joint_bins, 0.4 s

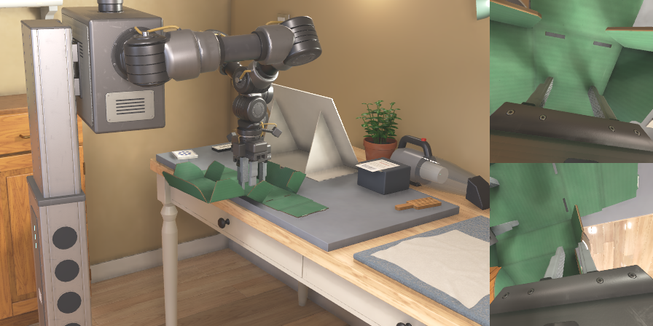R joints 96 3 -122 112 -58 -5 3, 408 -62 104, 0 0 -100, 21 -98 0, 28. L joints 82 8 -114 89 -65 -7 92, 485 80 39, 0 0 -100, 98 20 0, 68. Torso joints 774. Base. Camera -377 -1781 733, 39 87 -29, 91 -41 1

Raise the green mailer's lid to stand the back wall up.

104 123 114 139 133 94 140 64 128 128 128 128 128 128 128 162 128 128 128 128
